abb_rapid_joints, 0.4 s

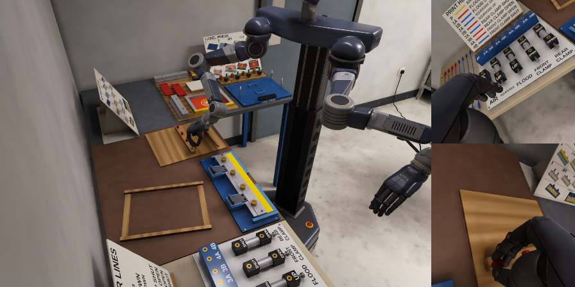R joints 56 65 -120 101 27 -91 127, 420 -292 80, -1 -1 -100, 45 -89 0, 3, tips 14 37 124, 24 56 126, 7 55 125, -10 43 56, -22 42 51. L joints 26 87 90 72 -54 -107 -115, 401 559 274, 0 0 -100, -92 38 0, 96, tips 15 12 123, 21 -106 124, 4 -106 125, -13 -107 122, -28 -104 102. Torso joints 734. Base. Camera 1257 631 1014, -58 -55 -60, -68 73 -1
T_ROB_R: MoveAbsJ [55.7,64.8,-119.8,101.2,26.6,-90.9,127.3], vmax, fine, tool0;
T_ROB_R: g_MoveTo 3.4;
T_ROB_R: Set_thumb [14.2,37.1,123.9];
T_ROB_R: Set_index [23.6,55.7,125.8];
T_ROB_R: Set_middle [6.5,55.3,125.1];
T_ROB_R: Set_ring [-9.8,42.9,55.8];
T_ROB_R: Set_little [-21.8,41.8,51.0];
T_ROB_L: MoveAbsJ [25.7,86.7,90.1,71.7,-54.1,-106.7,-115.4], vmax, fine, tool0;
T_ROB_L: g_MoveTo 96.0;
T_ROB_L: Set_thumb [15.1,12.0,123.1];
T_ROB_L: Set_index [21.1,-105.7,124.2];
T_ROB_L: Set_middle [4.0,-106.2,125.3];
T_ROB_L: Set_ring [-12.5,-106.9,121.5];
T_ROB_L: Set_little [-28.1,-104.4,102.2];
Set_torso [733.6];
Set_base [0.0,0.0,0.0];

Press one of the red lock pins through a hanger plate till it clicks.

T_ROB_R: MoveAbsJ [39.2,64.8,-115.3,101.0,26.7,-91.3,121.4], vmax, fine, tool0;
T_ROB_R: g_MoveTo 0.0;
T_ROB_R: Set_thumb [16.2,48.1,120.9];
T_ROB_R: Set_index [21.6,46.7,122.8];
T_ROB_R: Set_middle [5.5,51.3,123.0];
T_ROB_R: Set_ring [-10.1,42.9,55.7];
T_ROB_R: Set_little [-21.4,41.5,51.4];
T_ROB_L: MoveAbsJ [25.8,86.7,90.1,71.7,-54.0,-106.7,-115.5], vmax, fine, tool0;
